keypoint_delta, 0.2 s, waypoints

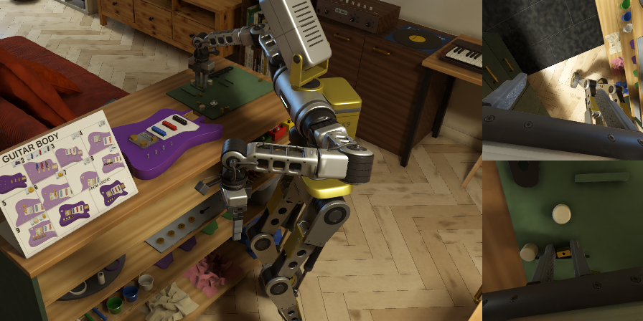R -128 1166 2167, 0 100 0, 84 0 -54, 25. L 16 953 1046, 0 100 0, -23 0 97, 110. Base. Camera 1189, 3 59 81, 100 -4 0

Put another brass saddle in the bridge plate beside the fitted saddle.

R500500500521499487479499513 L500500500
